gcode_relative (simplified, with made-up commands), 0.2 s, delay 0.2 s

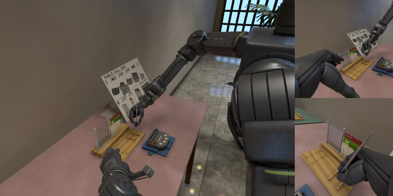R 529 -109 91, -18 40 -90, 91 41 0, 6, tips 13 29 104, 20 47 105, 5 48 105, -9 35 47, -18 35 43. L 379 196 181, 9 -61 -78, -86 35 -36, 81, tips 13 10 103, 18 -89 104, 3 -89 105, -11 -90 102, -24 -88 86. Base. Camera 121 520 630, 43 -77 -47, -88 -48 0

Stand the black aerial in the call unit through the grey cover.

T1 G91 G1 X-22.2 Y3.2 Z3.0 A-0.2 B0.1 C13.0 S0.0
